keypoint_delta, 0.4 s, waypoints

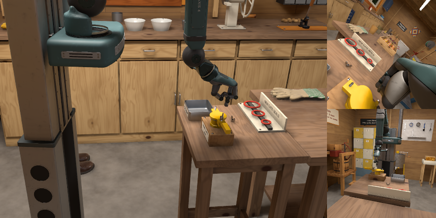R 244 525 1178, 13 99 3, 98 -13 17, 0, tips 21 44 80, 17 48 125, 6 43 74. Base. Camera 667, 1 42 91, 100 -3 0

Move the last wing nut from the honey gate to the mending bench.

R470495449500500497500500493t500500500i499500500m500500500 B500500500
